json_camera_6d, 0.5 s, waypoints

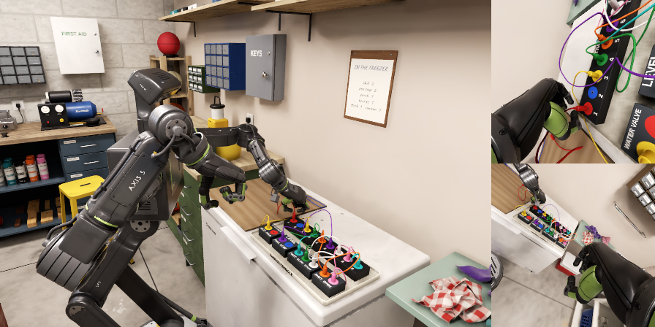R -47 94 677, 0 94 34, 87 -17 46, 12, tips 17 28 106, 18 66 108, 7 43 74, -10 40 66, -21 39 60. L 193 192 1242, 2 75 66, -100 -3 6, 6, tips 18 -32 106, 18 -62 108, 6 -43 74, -10 -40 66, -22 -40 59. Base. Camera 686, 0 -94 -34
{"right": {"position": [-0.047, 0.094, 0.677], "rotation": [-0.492, -0.298, 0.818, 0.871, -0.170, 0.461], "gripper": 0.012, "thumb": [0.017, 0.028, 0.106], "index": [0.018, 0.066, 0.108], "middle": [0.007, 0.043, 0.074], "ring": [-0.010, 0.040, 0.066], "little": [-0.021, 0.039, 0.060]}, "left": {"position": [0.193, 0.192, 1.242], "rotation": [-0.059, 0.658, -0.751, -0.998, -0.026, 0.056], "gripper": 0.006, "thumb": [0.018, -0.032, 0.106], "index": [0.018, -0.062, 0.108], "middle": [0.006, -0.043, 0.074], "ring": [-0.010, -0.040, 0.066], "little": [-0.022, -0.040, 0.059]}, "base": [0.000, 0.000, 0.000]}

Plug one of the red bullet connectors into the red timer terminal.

{"right": {"position": [-0.047, 0.094, 0.678], "rotation": [-0.492, -0.296, 0.819, 0.870, -0.170, 0.462], "gripper": 0.012, "thumb": [0.017, 0.028, 0.106], "index": [0.018, 0.066, 0.108], "middle": [0.007, 0.043, 0.074], "ring": [-0.010, 0.041, 0.066], "little": [-0.021, 0.039, 0.060]}, "left": {"position": [0.192, 0.193, 1.243], "rotation": [-0.059, 0.658, -0.751, -0.998, -0.025, 0.056], "gripper": 0.000, "thumb": [0.018, -0.037, 0.106], "index": [0.019, -0.053, 0.108], "middle": [0.006, -0.044, 0.074], "ring": [-0.010, -0.040, 0.066], "little": [-0.021, -0.039, 0.059]}, "base": [0.000, 0.000, 0.000]}
